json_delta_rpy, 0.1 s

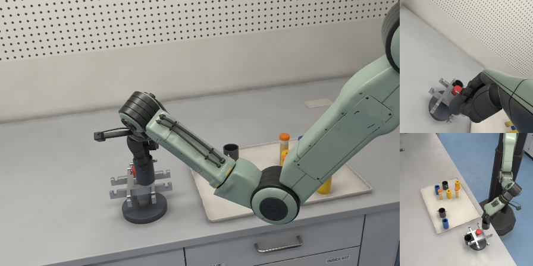R 682 110 1117, 7 -7 -99, 74 -67 10, 2, tips 19 46 147, 31 67 149, 8 67 150, -14 52 67. Base. Camera -63 707 1686, 59 -66 -46, -77 -63 -7

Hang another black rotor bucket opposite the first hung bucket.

{"arm": {"position": {"x": -0.2, "y": 6.0, "z": -10.8}, "grip": 0.00}}
